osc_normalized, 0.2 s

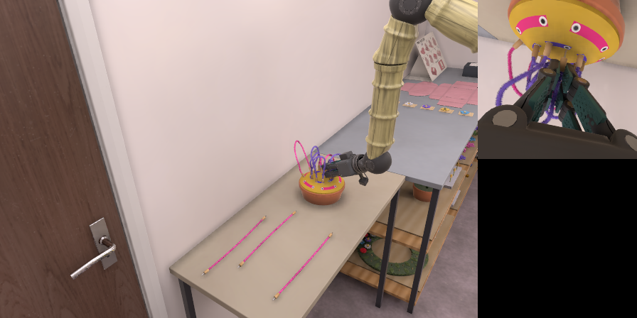R 778 -251 131, 82 -25 -52, 29 96 0, 6. Base. Camera 282 865 847, 56 -68 -48, -79 -61 -8

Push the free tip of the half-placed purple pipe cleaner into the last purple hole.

[-0.001, 0.001, -0.018, 0.000, 0.000, 0.000, 1.00, 0.000, 0.000, 0.000]
